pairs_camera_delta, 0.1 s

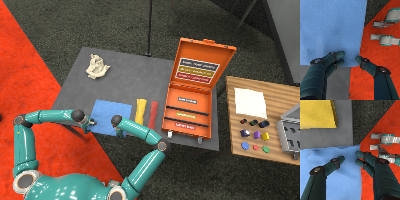R -203 233 1116, -4 47 88, -17 87 -47, 26, tips 0 -22 145, 12 21 147, -12 21 147. L -435 200 1121, -4 46 89, -16 87 -46, 26, tips 0 22 145, 12 -21 146, -12 -21 147. Base. Camera 1124, 5 -46 -89

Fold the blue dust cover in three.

R: position x=-2 y=+5 z=-1 rotation rx=-0.2 ry=+0.0 rz=+0.0 grip=-1 thumb thumb_x=+0 thumb_y=+0 thumb_z=+0 index index_x=+0 index_y=+0 index_z=+0 middle middle_x=+0 middle_y=+0 middle_z=+0 | L: position x=-1 y=+3 z=-1 rotation rx=-0.1 ry=+0.0 rz=+0.0 grip=-1 index index_x=+0 index_y=+0 index_z=+0 middle middle_x=+0 middle_y=+0 middle_z=+0 | base forward=+0 left=+0 turn_left=+0.0
